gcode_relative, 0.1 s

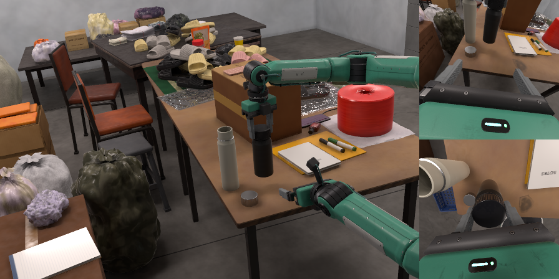R 486 -657 219, 0 0 -100, -97 -23 0, 62. L 484 -367 159, 0 -94 -34, -100 0 0, 110. Camera 986 672 870, -21 -88 -42, -95 28 -11

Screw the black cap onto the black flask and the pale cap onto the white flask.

T1 G91 G1 X-1.0 Y13.9 Z-0.2 A-0.1 B-0.1 C11.3 S52.6
T2 G91 G1 X-0.4 Y-6.2 Z-1.5 A-0.7 B0.0 C-0.1 S110.0
